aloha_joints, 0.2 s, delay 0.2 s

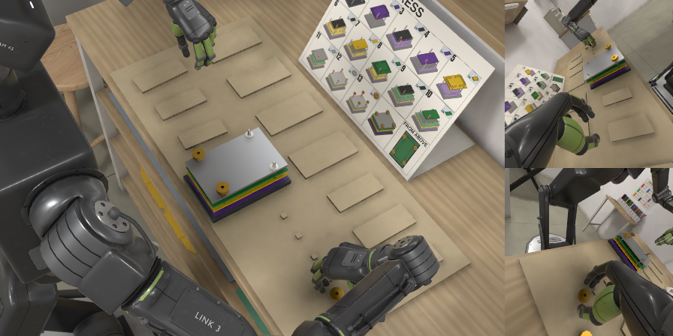R joints 39 48 -40 73 93 -100 -107, 418 -321 29, -1 1 -100, -51 86 1, 38, tips 15 20 125, 24 73 125, 7 73 125, -10 40 66, -22 39 59. L joints 49 65 -54 101 102 -66 -51, 438 267 129, 0 0 -100, -25 97 0, 30, tips 15 -25 125, 24 -69 126, 6 -70 126, -10 -40 66, -21 -39 60. Torso joints 451. Base. Camera 3 -709 1191, 30 50 -81, 85 -52 0
[0.863, 1.141, -0.936, 1.755, 1.787, -1.152, -0.897, 0.31, 0.015, -0.025, 0.125, 0.024, -0.069, 0.126, 0.006, -0.070, 0.126, -0.010, -0.040, 0.066, -0.021, -0.039, 0.060, 0.683, 0.832, -0.690, 1.272, 1.630, -1.744, -1.864, 0.40, 0.015, 0.020, 0.125, 0.024, 0.073, 0.125, 0.007, 0.073, 0.125, -0.010, 0.040, 0.066, -0.022, 0.039, 0.059, 0.451, 0.000, 0.000, 0.000]

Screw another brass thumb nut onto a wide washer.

[0.863, 1.142, -0.936, 1.756, 1.787, -1.152, -0.897, 0.30, 0.015, -0.025, 0.124, 0.024, -0.069, 0.126, 0.006, -0.070, 0.126, -0.010, -0.040, 0.066, -0.021, -0.039, 0.060, 0.676, 0.825, -0.694, 1.255, 1.620, -1.732, -1.882, 0.40, 0.015, 0.019, 0.125, 0.023, 0.073, 0.125, 0.007, 0.073, 0.125, -0.010, 0.041, 0.066, -0.021, 0.039, 0.059, 0.451, 0.000, 0.000, 0.000]
